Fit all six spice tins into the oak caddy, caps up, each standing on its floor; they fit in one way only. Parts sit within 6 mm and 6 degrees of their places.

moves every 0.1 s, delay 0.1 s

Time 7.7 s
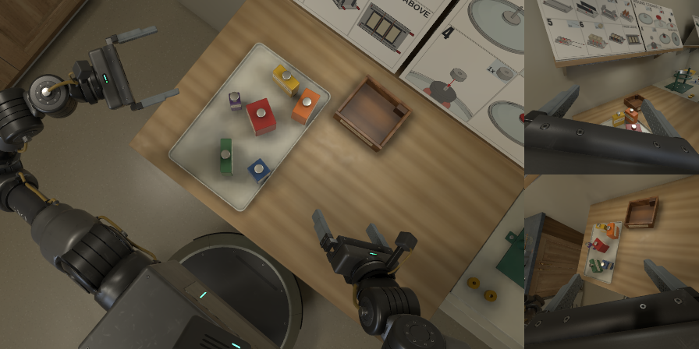C583 R540745259481573565589541480110e609695191 L457738334593507535532526409110e357778285

hold
R500498500 L500498500
R500494500e500495500 L500494500e500495500
R500489500e500489500 L500489500e500489500
R500484500e500483500 L500484499e500484499
R500479499e500479500 L500479499e500479500
R500474499e500476499 L500474500e500475502
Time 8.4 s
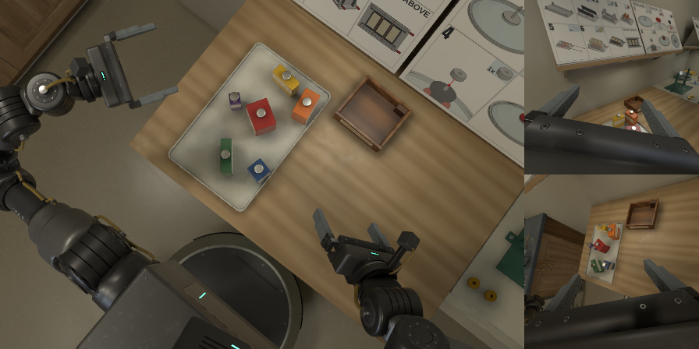C583 R540740259481573565589541481110e609691191 L457734334593507535532526409110e357774286

R500474500e500476499 L500473500e500474502
R500474500e500476499 L500474500e500475501
R500475500e500476499 L500475500e500476501
R500478500e500478500 L500478500e500478500
R500479500e500479500 L500479500e500479500
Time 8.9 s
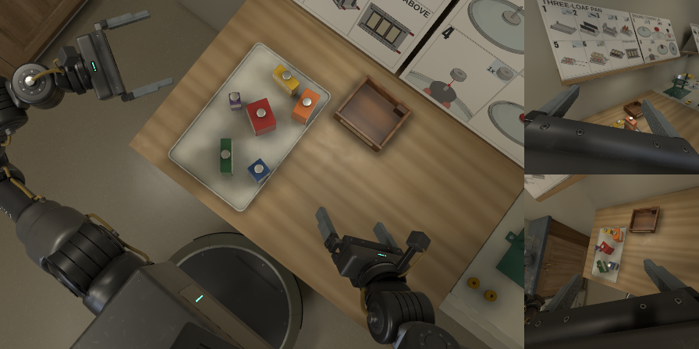C583 R540726259481573565589541481110e609676190 L457719334593507535532526409110e357759287

R500480500e500479500 L500480500e500479499
R500478500e500478500 L500478500e500479500
R500480499e500479500 L500479499e500480499
R500478499e500479500 L500478499e500479500
R500480500e500480500 L500480500e500480499
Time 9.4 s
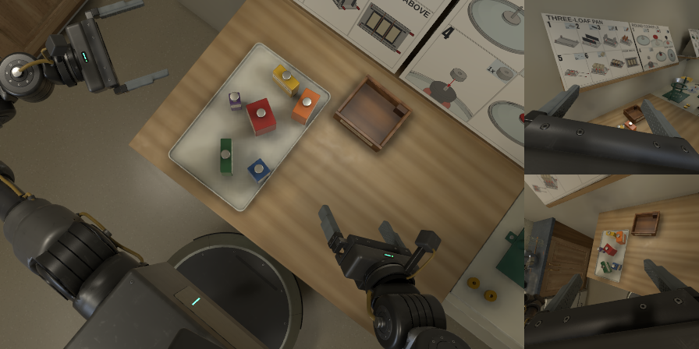C583 R540715259481573565589540480110e609665190 L457708334593507535532526409110e357748286

R500479500e500480500 L500479500e500479500
R500479500e500479500 L500479500e500479500
R500480500e500479500 L500480500e500480500
R500481500e500480500 L500481500e500481499
R500480500e500480500 L500480500e500480500
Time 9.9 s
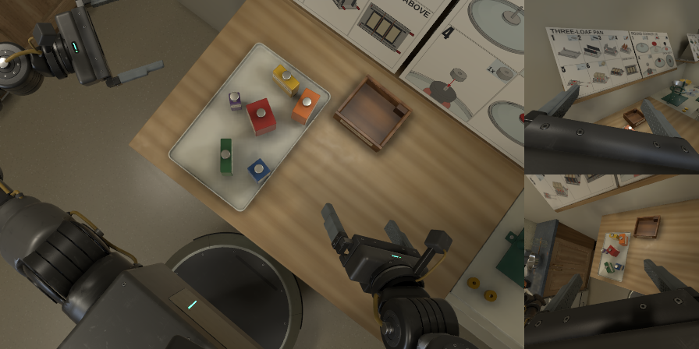C583 R540704259481573565589541480110e609654190 L457698334593507535532526409110e357737286

R500479500e500480500 L500479500e500480500
R500479500e500480500 L500479500e500479500
R500481499e501481500 L500481499e500481499
R500484499e501482502 L501484499e501484498
R500489500e501486502 L501489500e501488497
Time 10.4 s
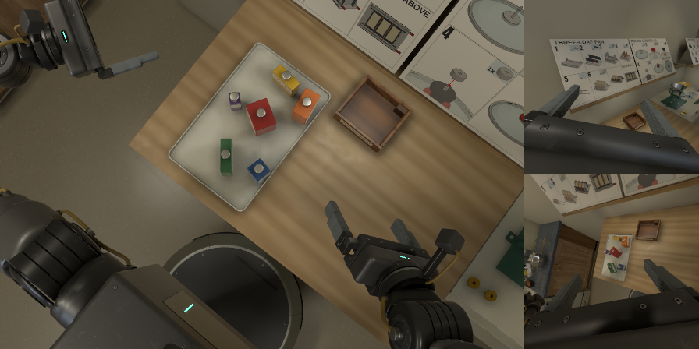C583 R540694259481573565589541481110e609644190 L457687334593507535532526409110e357727286

R500496500e501494502 L500495500
hold
L500500500
hold
hold
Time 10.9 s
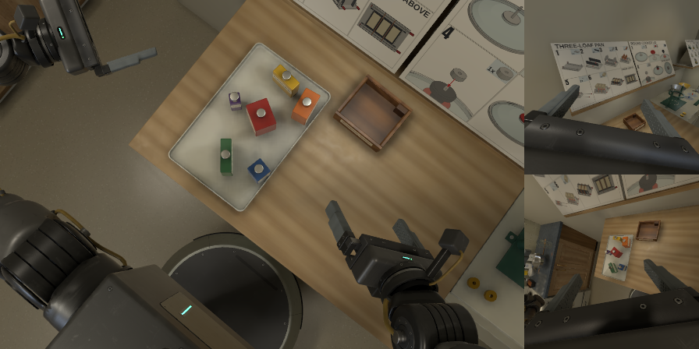C583 R540692259481573565589541480110e609643191 L457686334593507535532526409110e357726285

hold
B500500509
B500500524
B500500543
L497500501 B500500557
R497499501 L496500500 B500500566
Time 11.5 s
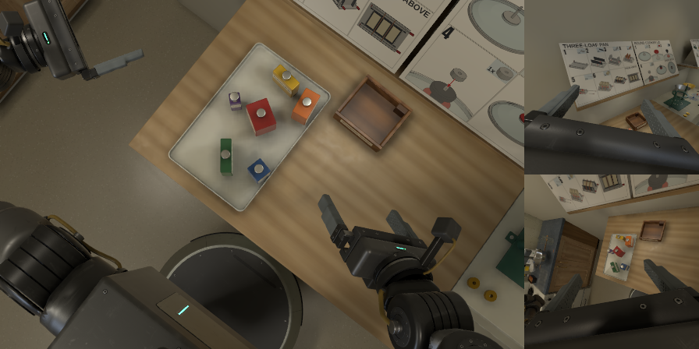C583 R534692264476573564591541488110e608643206 L445685332590507543540526412110e347726273

B500500568
R499500500 B500500561
L501499499 B500500550
B500500536
L503499500 B500500517
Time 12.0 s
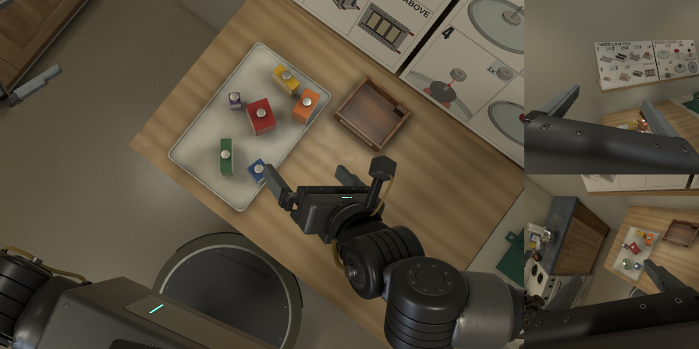C583 R515692276463573557591540507110e601643233 L413685324579507561558526422110e332726247

R503499500
L503499501
R502500499
R500500499 L500500500
hold
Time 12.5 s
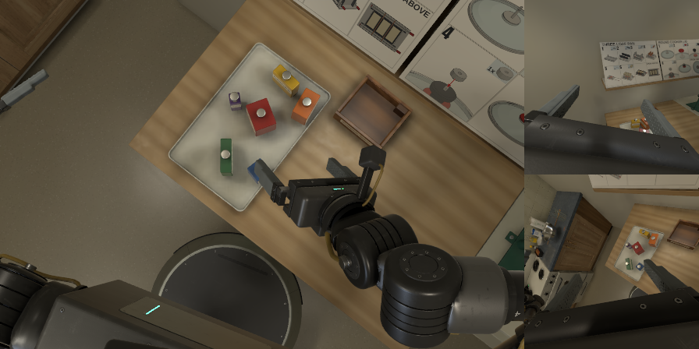C583 R514692277462573556591541509110e601643234 L412685323578507562559526423110e332726246

hold
hold
hold
hold
R498509504501499499500e498501503
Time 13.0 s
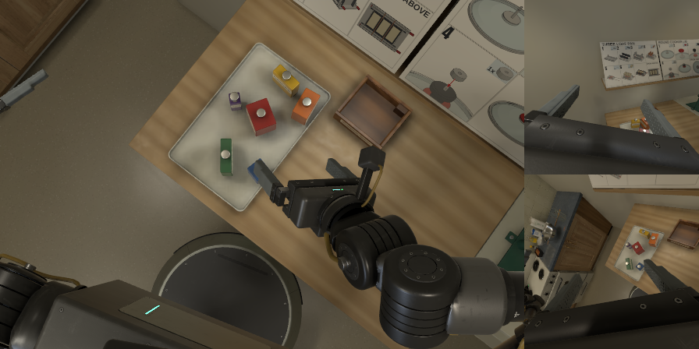C583 R514692277462573556591541509110e601643234 L412685323578507562559526423110e332726246

R495519510503497498500e496504508
R493531516504496497500e494516518
R491538521505495497500
R490546524506495496500
R489549526507494496500
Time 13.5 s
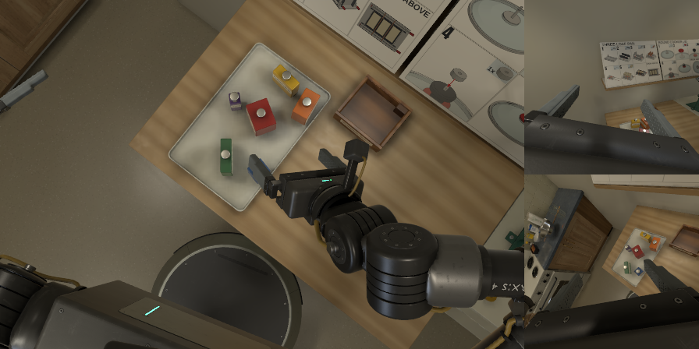C583 R510706284461571558592536517110e597654244 L412685323578507562559526423110e332726246

R489550525508494495500
R489549525508494495500
R489548524508494496500e496561513
R489550525507493496460e498564504
R489550525507493496460
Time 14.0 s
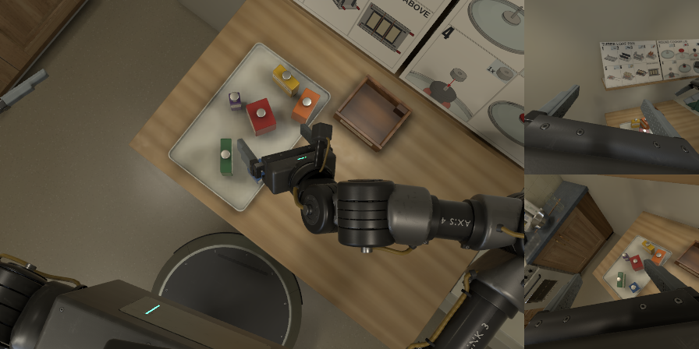C583 R505731297460567563592525531110e594684253 L412686323578507562559526423110e331726246

R489549526508494496460
R489549525508494496500
R489550525508494495500
R489549526508494496500
R489548526507494496500e488543490
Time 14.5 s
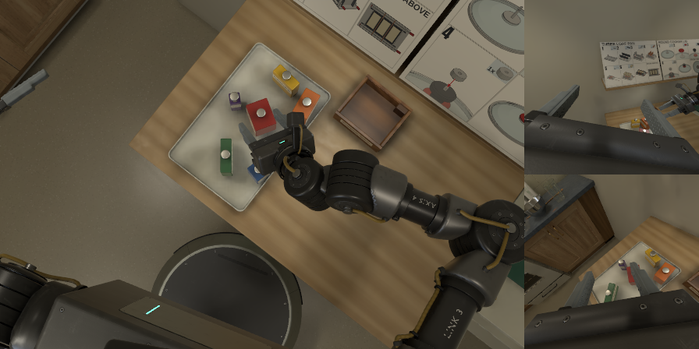C583 R499755310459563566589514543064e591711250 L412685323578507562559526423110e332726246

R489547528507494496500e484534495
R488545530508494496500e480528499
R489542531507495497500
R490536530505496498500
R493525524
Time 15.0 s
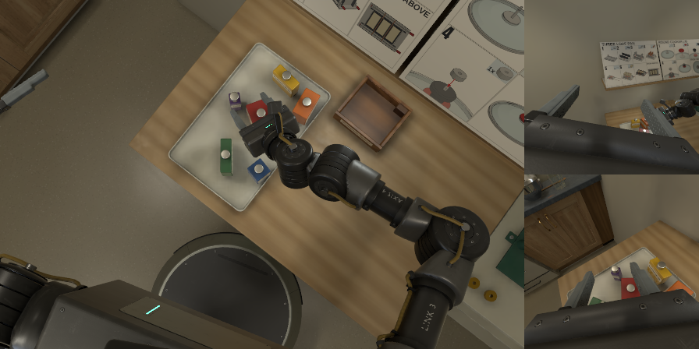C583 R493780326456558568584501554064e579729249 L412685323578507562559526423110e332726246

R495518518
R498508510
hold
R500499500
hold
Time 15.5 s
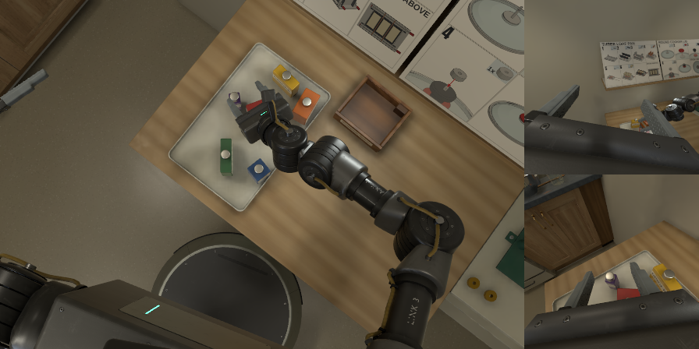C583 R491787332455558569584500554064e575731251 L412685323578507562559526423110e332726246

hold
hold
R497507501500500500490
R493516501
R490525501
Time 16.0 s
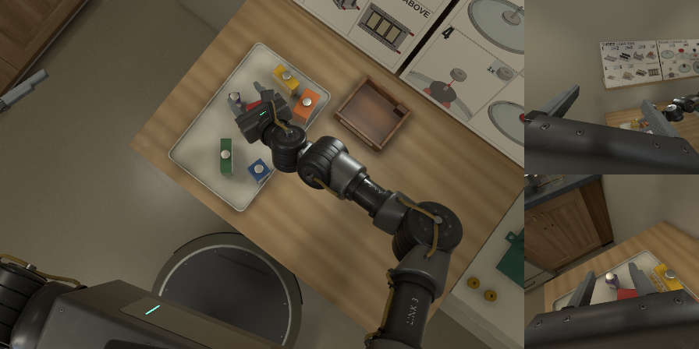C583 R490790332455557568584500555054e573733251 L412685323578507562559526423110e332726246

R489528503
R489526506
R491524508
R493517507
R496511505
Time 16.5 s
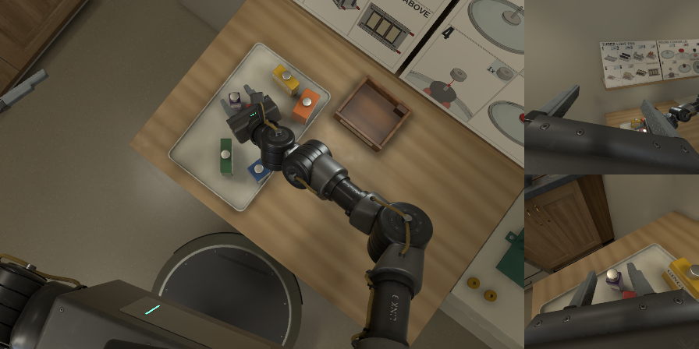C583 R485802335455558568584500555054e564738251 L412685323578507562559526423110e332726246

R499505503
hold
hold
R500499500500500500460
R500500500500500500460
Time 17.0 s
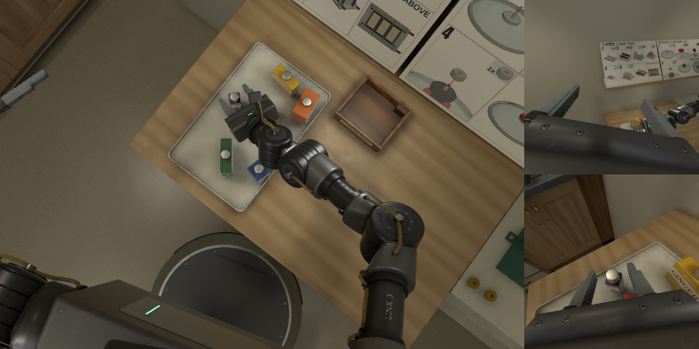C583 R484804336455557569584500554052e561740251 L412685323578507562559526423110e332726246

R500500500500500500460
R501500500500500500463
hold
hold
hold
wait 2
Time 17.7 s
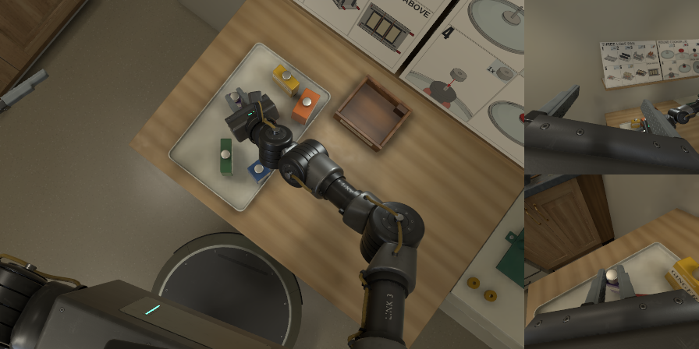C583 R484804336455557569584500555020e561740251 L412685323578507562559526423110e332726246

hold
R500489500
R500477500
R500462500
R502455499500501500500
R514453498500505500500
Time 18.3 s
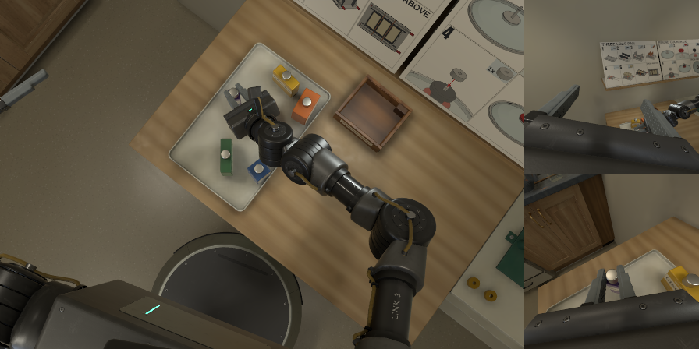C583 R484793336456557569584500554020e564736252 L412685323578507562559526423110e332726246

R528459495500510500500
R544474493500514500500
R555489492500516500500
R561498491500518500500
R563499491500520500500
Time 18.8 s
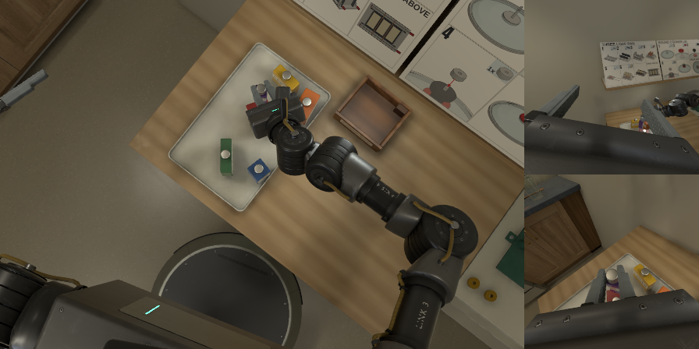C583 R504779333471558577594500535020e579729249 L412685323578507562559526423110e332726246

R560498491500520500500
R561498490500520500500
R560499490500520500500
R561498490500520500500
R561498490500518500500
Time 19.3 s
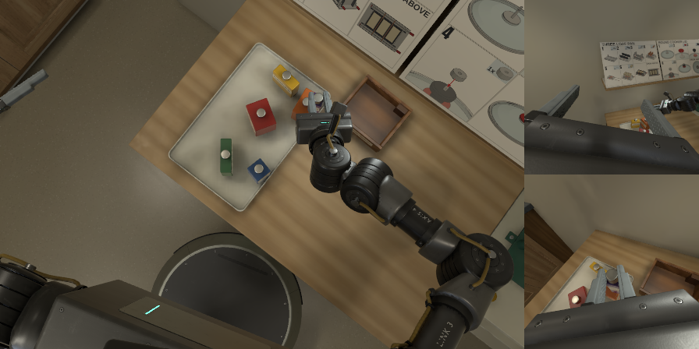C583 R535778328499558582600500500020e594730237 L412685323578507562559526423110e332726246

R561498490500517500500
R555499492500514500500
R548499492500511499500
R537498494500507499500
R525499496
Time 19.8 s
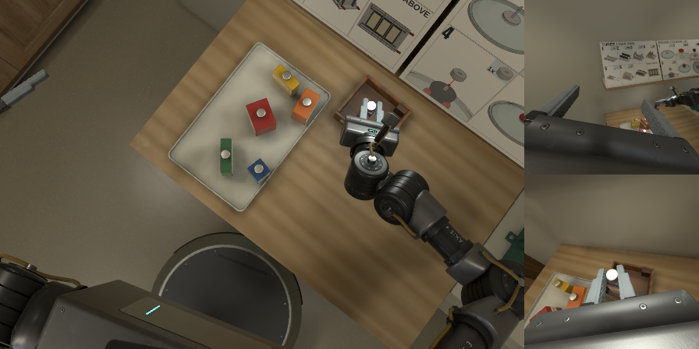C583 R563777323520558579597500475020e604729226 L412685323578507562559526423110e332726246

R512500498
R504500499
hold
hold
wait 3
R508502503
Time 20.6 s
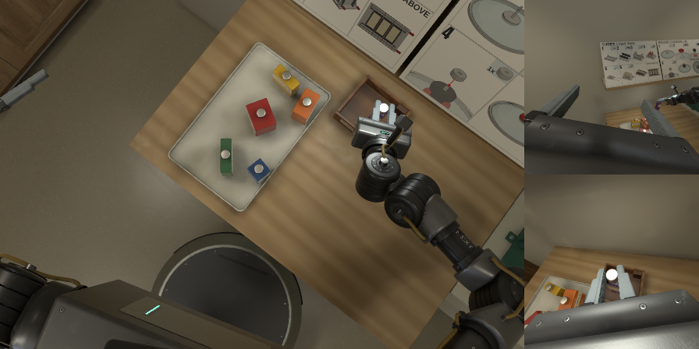C583 R568777323521558579597500474020e607727223 L412685323578507562559526423110e332726246

R517506505
R526511507
R529514508500500501500
R527515508
R522516506
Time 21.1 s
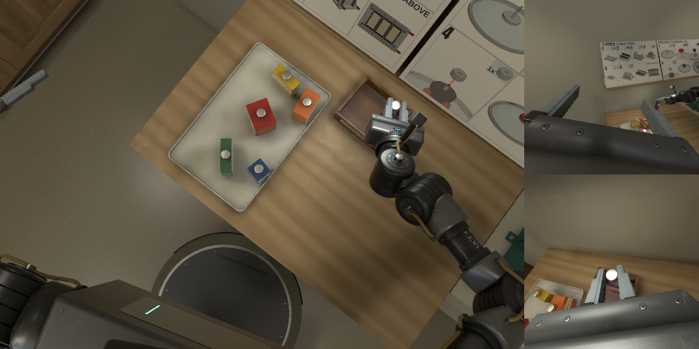C583 R579782326521558579597501474020e609726221 L412685323578507562559526423110e332726246

R515516504
R509517502
R504520501
R501522500
R501521500
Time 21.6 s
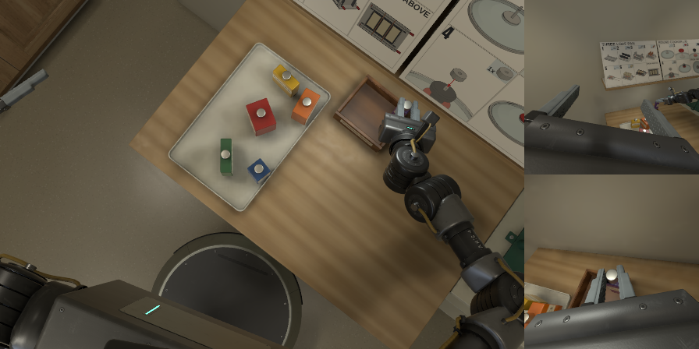C583 R584790328521558579597501474020e607729221 L412685323578507562559526423110e332726246

R502520500
R502517500
R501513500
R501509500
R501508500
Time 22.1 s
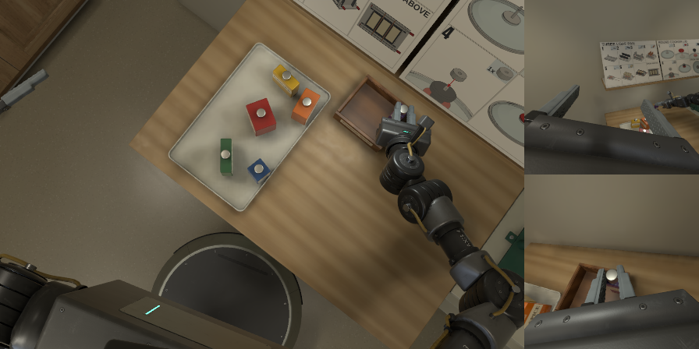C583 R585800328521558579597501474020e604734222 L412685323578507562559526423110e332726246

hold
hold
hold
R500500500500500500510
R500500500500500500509
hold
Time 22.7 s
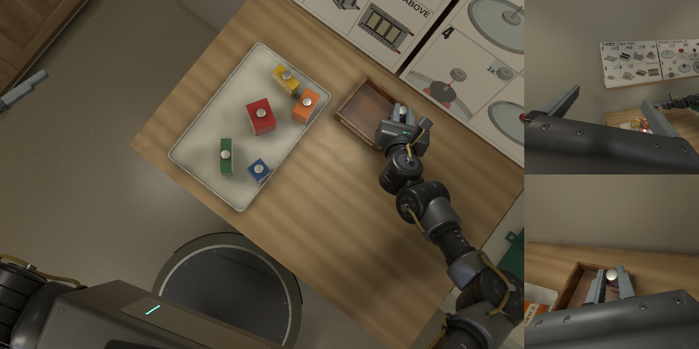C583 R585802328521558579597501474026e603734222 L412685323578507562559526423110e332726246

hold
R500500500
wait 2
R500491498
R499482496500499500500
R496478496500495500500
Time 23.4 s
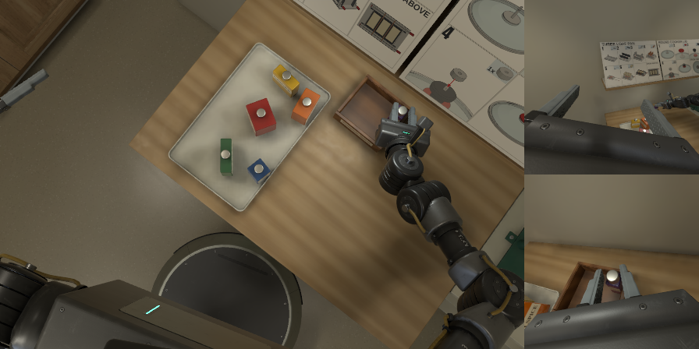C583 R585798327520558579597501475029e605732221 L412685323578507562559526423110e332726246

R490480497500489500525
R486484498500485500500
R482489499500482500500
R480493500500482500500e507487501
R476495500500481500500
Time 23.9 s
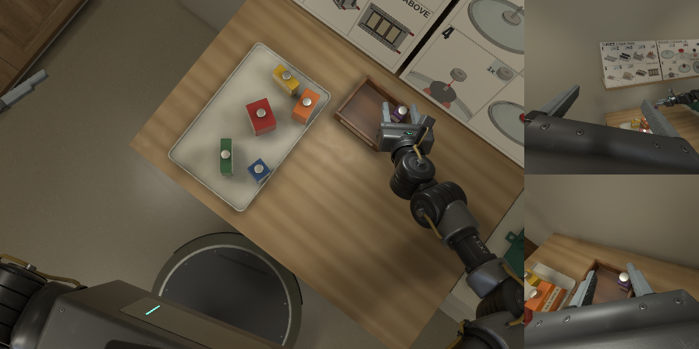C583 R577791326500558582600500500054e610726219 L412685323578507562559526423110e332726246

R474497500500481500500
R472499500500481500500
R470500501500482500500
R468501501500482501500
R470502500500482500500
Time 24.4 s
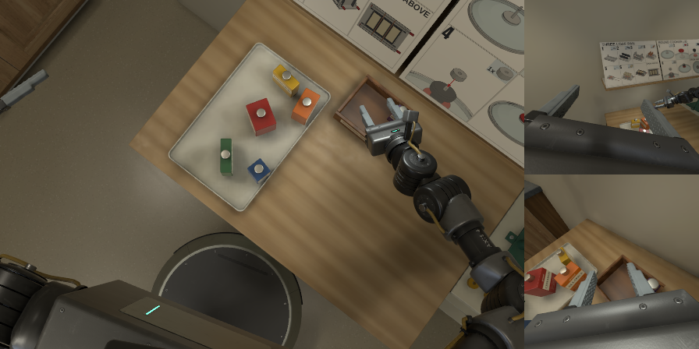C583 R564790326476558578596500530054e610723222 L412685323578507562559526423110e332726246

R472502500500481500500
R473502500500481500500
R473502500500482500500
R472502500500482500500
R470502500500482500500
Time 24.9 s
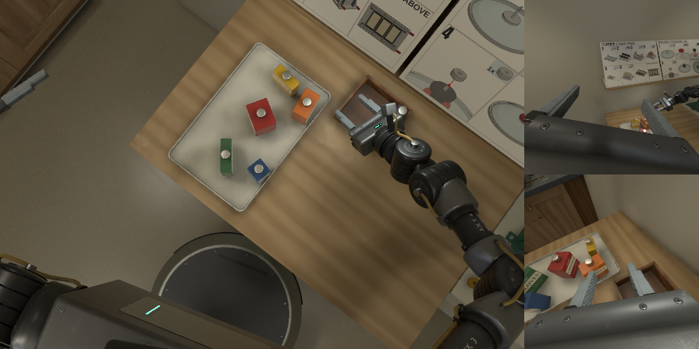C583 R548791327450558565579500561054e605722230 L412685323578507562559526423110e332726246

R470503499499483500500
R472502500499486500500
R478501501500491500500
R483502500500495500500
R491501499
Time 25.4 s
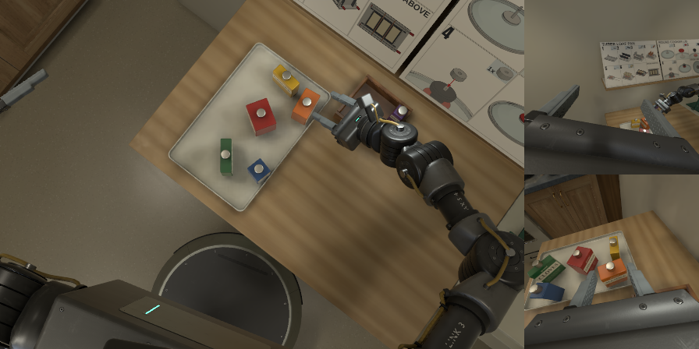C583 R536793327438558553564500576054e600721238 L412685323578507562559526423110e332726246

R497500499500499500500
R500500500
hold
hold
hold
R495507504
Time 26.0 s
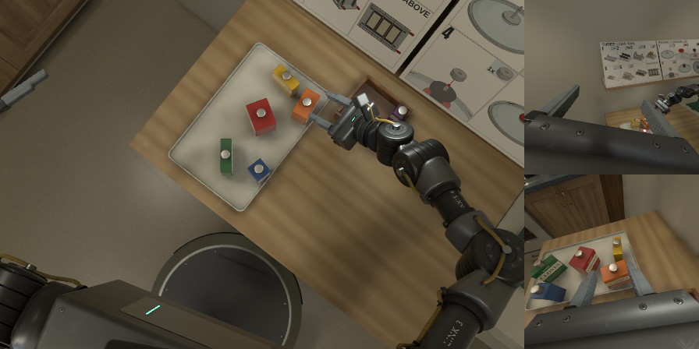C583 R534793327437558552563500577054e598721239 L412685323578507562559526423110e332726246

R490515509
R485522513
R486523514
R488520511
R492514506
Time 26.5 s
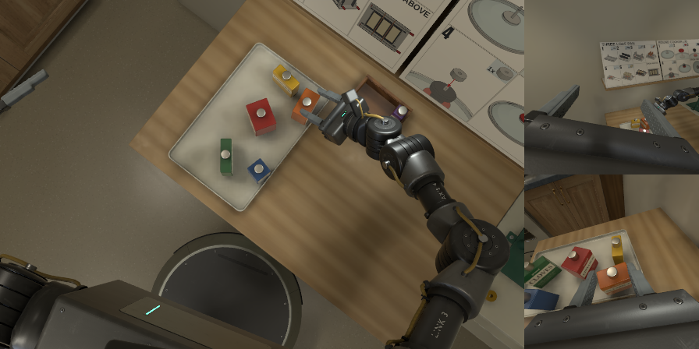C583 R529802332437558551563500578054e587728244 L412685323578507562559526423110e332726246

R497506502
hold
hold
R500500500500500500460
R500500500500500500460
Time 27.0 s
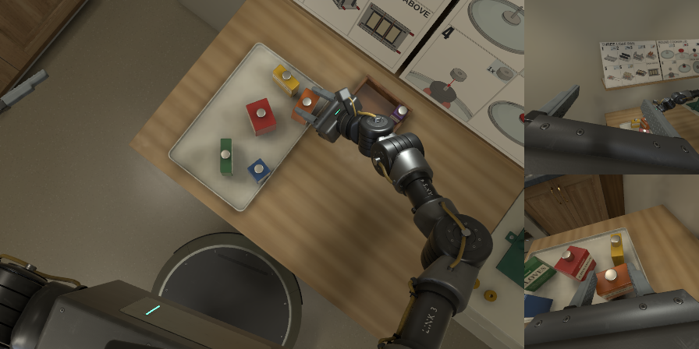C583 R527804333437558552563500577054e586729245 L412685323578507562559526423110e332726246

R500500500500500500460
R500500500500500500460
hold
hold
hold
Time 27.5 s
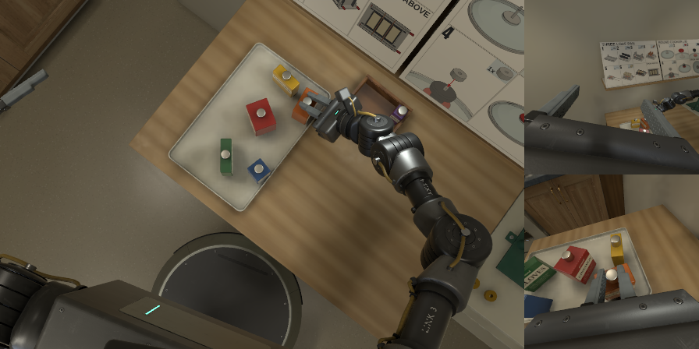C583 R527804333437558552563500577020e586729245 L412685323578507562559526423110e332726246

hold
R500490500
R500481500500501500500
R502476501500506500500
R504479500500511500500
R506483500500515500500
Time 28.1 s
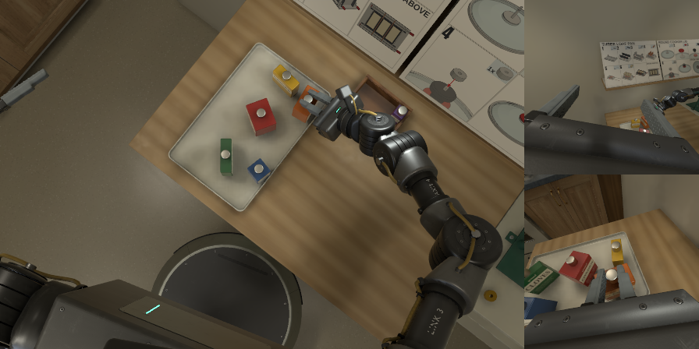C583 R528797333440558555568500574020e591725243 L412685323578507562559526423110e332726246

R507487500500517501500
R508489500500519501500
R509490501501519500500
R510491501501519500500
R511492500500519500500
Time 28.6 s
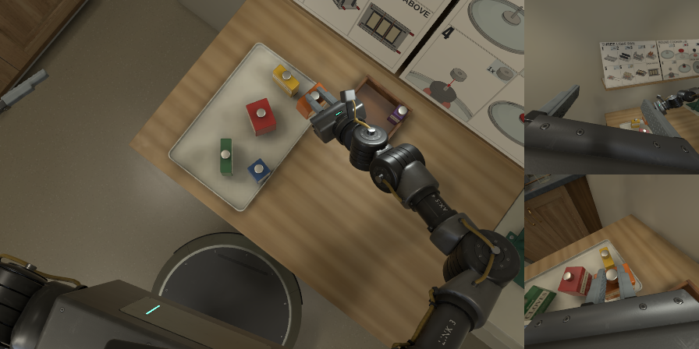C583 R532791333460558571587500549020e596728237 L412685323578507562559526423110e332726246

R512492500500519500500e501502497
R512492500500519500500
R512493500500519500500
R512494500500519500500
R512494500500519500500
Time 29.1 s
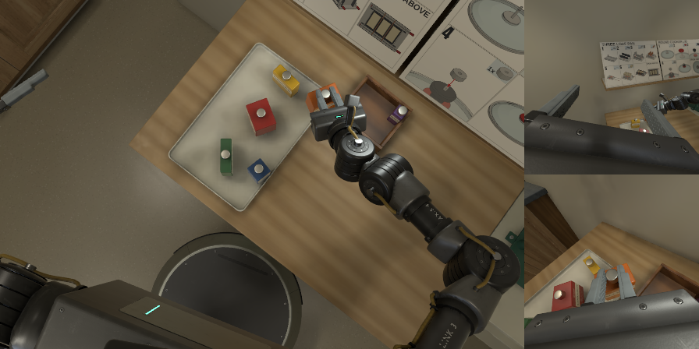C583 R538787333486558580599500516020e595730236 L412685323578507562559526423110e332726246

R512494500500519500500
R511494500500519500500
R511494500500519500500
R511494500501519500500
R512495500500519500500
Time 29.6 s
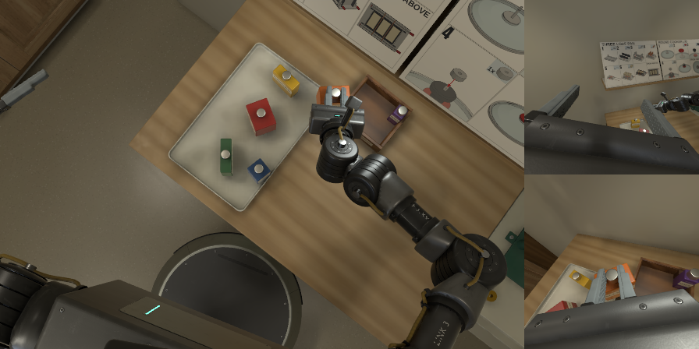C583 R544784334514558580598501482020e590734237 L412685323578507562559526423110e332726246

R512495500500519500500
R512494500500519499500
R512493499500519499500
R513494499500519500500
R513493499500519500500
